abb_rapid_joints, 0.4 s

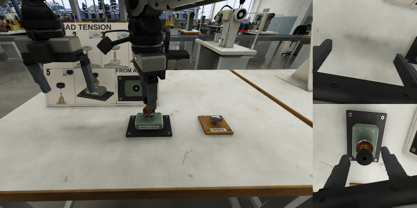R joints 133 -10 -117 67 -37 82 122, 415 93 100, 0 0 -100, 87 49 0, 56. L joints 146 58 -124 102 119 -99 50, 391 305 124, 0 0 -100, 21 -98 0, 110. Torso joints 236. Base. Head 11 33. Camera 127 17 278, 82 16 -55, 19 -98 0
T_ROB_R: MoveAbsJ [133.3,-9.7,-117.3,66.9,-36.8,82.0,122.2], vmax, fine, tool0;
T_ROB_R: g_MoveTo 55.5;
T_ROB_L: MoveAbsJ [145.6,57.7,-124.1,101.9,119.2,-99.4,49.9], vmax, fine, tool0;
T_ROB_L: g_MoveTo 110.0;
Set_torso [235.8];
Set_base [0.0,0.0,0.0];
Set_head [10.8,33.5];

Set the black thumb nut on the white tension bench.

T_ROB_R: MoveAbsJ [137.2,-12.0,-123.6,66.9,-29.4,79.5,156.1], vmax, fine, tool0;
T_ROB_R: g_MoveTo 15.5;
Set_base [-0.1,0.0,0.0];
